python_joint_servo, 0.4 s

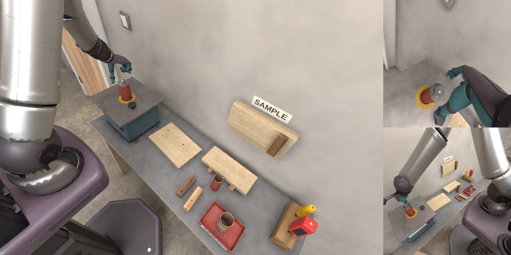R joints -20 38 27 102 100 -31 -87, 503 323 353, 0 0 -100, 98 20 0, 94, tips 15 -8 124, 24 101 125, 6 100 125, -10 40 66, -22 39 59. Torso joints 835. Base. Camera 96 -393 876, 54 35 -76, 61 -79 7
arm.servo_j([-0.346, 0.657, 0.466, 1.787, 1.744, -0.539, -1.511])
arm.gripper.move(0.094)
arm.move_thumb(0.015, -0.008, 0.124)
arm.move_index(0.024, 0.101, 0.125)
arm.move_middle(0.006, 0.100, 0.125)
arm.move_ring(-0.010, 0.040, 0.066)
arm.move_little(-0.022, 0.039, 0.059)
torso.move(0.835)
base.move(0.000, 0.000, 0.000)

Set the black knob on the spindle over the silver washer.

arm.servo_j([-0.351, 0.600, 0.387, 1.956, 1.605, -0.548, -1.205])
arm.gripper.move(0.059)
arm.move_thumb(0.015, 0.009, 0.125)
arm.move_index(0.024, 0.082, 0.126)
arm.move_middle(0.006, 0.083, 0.125)
arm.move_little(-0.021, 0.039, 0.060)
